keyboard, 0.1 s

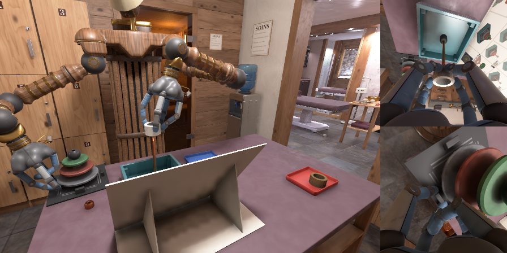R -531 437 592, 31 94 14, 71 -13 -70, 54, tips 0 -31 181, -26 0 114, 0 43 179, -12 12 180. L -118 207 636, -24 95 -22, 97 23 -7, 44, tips 0 17 178, 18 0 179, 3 -46 182, -46 2 183. Base. Camera 469, 0 32 95, 100 -1 0

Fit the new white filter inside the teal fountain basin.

R> x15 L> a1 f7 x15
